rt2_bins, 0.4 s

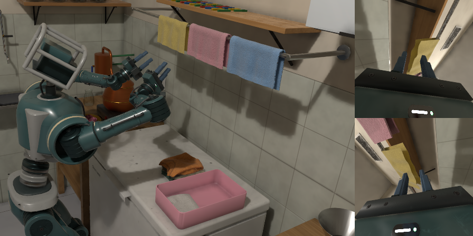R 550 16 486, 77 23 59, 58 13 -81, 30. L 550 195 492, 78 -14 61, -61 1 79, 36. Base. Camera -289 -1384 927, 51 77 -39, 85 -52 8

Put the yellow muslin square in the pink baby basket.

0 128 110 131 125 123 95 186 128 128 128 128 128 128 171 128 128 128
